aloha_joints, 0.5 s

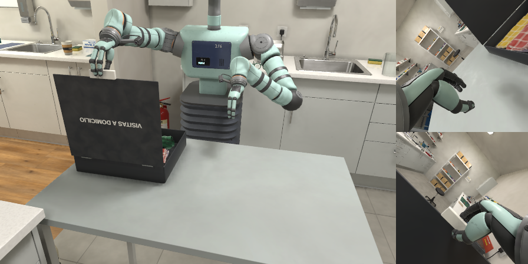R joints 97 49 -66 59 74 -62 58, 748 -220 373, 41 -1 -91, 91 -1 41, 19, tips 13 24 103, 18 55 105, 4 57 104. L joints 41 36 -30 131 65 -129 99, 462 141 162, 17 -1 -98, -98 2 -17, 33, tips 13 -17 105, 18 -62 105, 4 -62 105. Torso joints 273. Base. Camera 1542 219 598, -89 -17 -43, -19 98 1
[0.711, 0.634, -0.527, 2.290, 1.136, -2.247, 1.736, 0.41, 0.013, -0.017, 0.105, 0.018, -0.062, 0.105, 0.004, -0.062, 0.105, 1.693, 0.856, -1.148, 1.031, 1.291, -1.083, 1.006, 0.24, 0.013, 0.024, 0.103, 0.018, 0.055, 0.105, 0.004, 0.057, 0.104, 0.273, 0.000, 0.000, 0.000]

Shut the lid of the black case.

[0.711, 0.634, -0.527, 2.290, 1.135, -2.246, 1.735, 0.41, 0.012, -0.016, 0.105, 0.018, -0.062, 0.105, 0.003, -0.062, 0.105, 1.658, 0.989, -1.140, 1.312, 1.262, -1.177, 1.190, 0.20, 0.013, 0.025, 0.104, 0.018, 0.054, 0.105, 0.004, 0.055, 0.104, 0.273, 0.000, 0.000, 0.000]
